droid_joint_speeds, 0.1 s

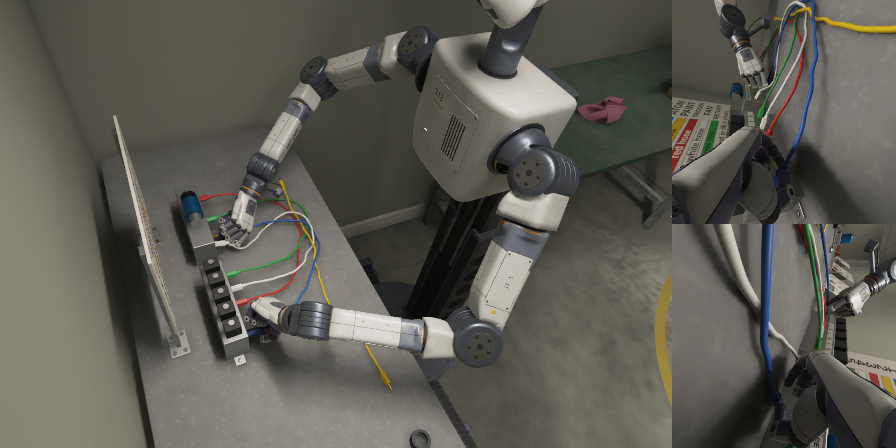R joints 38 47 -71 86 49 -9 -62, 608 -201 12, 79 -9 -60, 5 100 -8, 14, tips 17 26 106, 18 66 106, 6 44 75, -10 40 65, -21 39 59. L joints 28 27 -37 84 61 -50 -80, 607 123 35, 55 1 -84, -2 100 0, 0, tips 18 -37 105, 19 -54 107, 7 -45 62, -10 -42 56, -22 -42 51. Torso joints 832. Base. Camera 716 613 1026, -32 -56 -76, -91 40 9

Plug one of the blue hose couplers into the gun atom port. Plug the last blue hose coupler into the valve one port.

[-0.01, 0.03, 0.06, 0.09, -0.03, -0.08, 0.03, 0.77, 0.000, 0.000, 0.000, 0.000, 0.000, 0.000, 0.000, 0.000, -0.018, 0.000, 0.000, 0.000, 0.000, 0.000, 0.000, 0.00, 0.00, 0.00, 0.00, 0.00, 0.00, 0.00, 1.00, 0.000, 0.000, 0.000, 0.000, 0.000, 0.000, 0.000, 0.000, 0.000, 0.000, 0.000, 0.000, 0.000, 0.000, 0.000, 0.001, 0.000, 0.000, 0.00]
